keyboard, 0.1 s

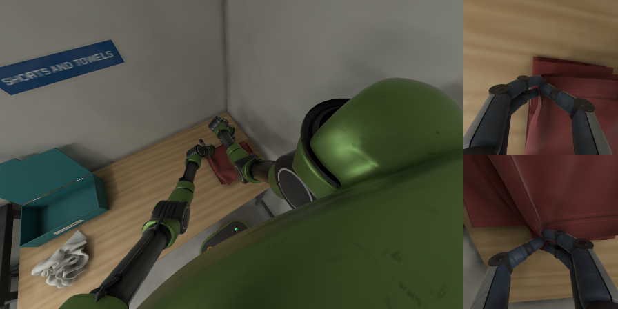R -25 880 597, -3 100 -2, -85 -3 -53, 0, tips 0 -5 140, 12 9 145, -12 8 145. L -154 881 506, -15 93 34, 85 -5 52, 0, tips 0 7 141, 12 -6 143, -12 -8 143. Base. Head -35 60. Camera 959, 0 87 50, 100 0 0

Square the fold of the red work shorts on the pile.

R> a2 f3 w3 L> a2 f2 w4
